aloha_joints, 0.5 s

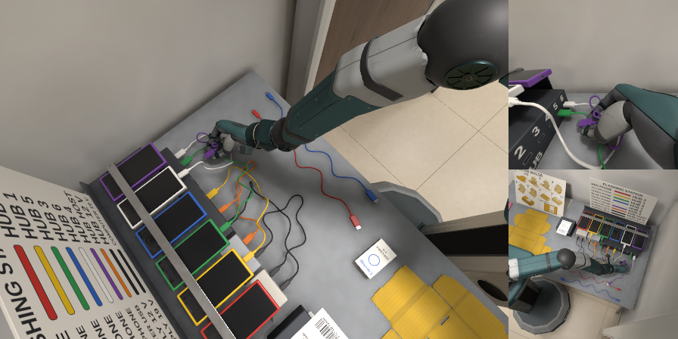R joints -35 83 74 -34 61, 619 441 44, 12 73 -67, 99 -16 0, 5, tips 15 31 125, 16 58 126, 6 44 67. Torso joints 814. Base. Camera 311 502 719, 27 -16 -95, -64 -77 -5
[-0.616, 1.441, 1.296, -0.601, 1.072, 0.05, 0.015, 0.031, 0.125, 0.016, 0.058, 0.126, 0.006, 0.044, 0.067, 0.814, 0.000, 0.000, 0.000]

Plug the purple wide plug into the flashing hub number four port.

[-0.616, 1.441, 1.296, -0.601, 1.072, 0.00, 0.016, 0.037, 0.123, 0.017, 0.051, 0.124, 0.006, 0.044, 0.067, 0.814, 0.000, 0.000, 0.000]
